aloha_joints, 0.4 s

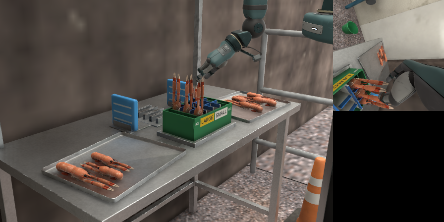R joints -15 46 136 -53 -51, 512 107 235, 51 -35 -79, 59 81 3, 21, tips 15 22 124, 15 72 125, 6 44 72. Torso joints 916. Base. Camera 569 1335 522, 5 -95 -32, -100 -6 0
[-0.269, 0.794, 2.366, -0.932, -0.894, 0.22, 0.015, 0.022, 0.124, 0.015, 0.072, 0.125, 0.006, 0.044, 0.072, 0.916, 0.000, 0.000, 0.000]

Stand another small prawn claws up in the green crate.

[-0.267, 0.698, 2.401, -0.870, -0.895, 0.22, 0.015, 0.021, 0.125, 0.015, 0.071, 0.125, 0.006, 0.044, 0.074, 0.916, 0.000, 0.000, 0.000]
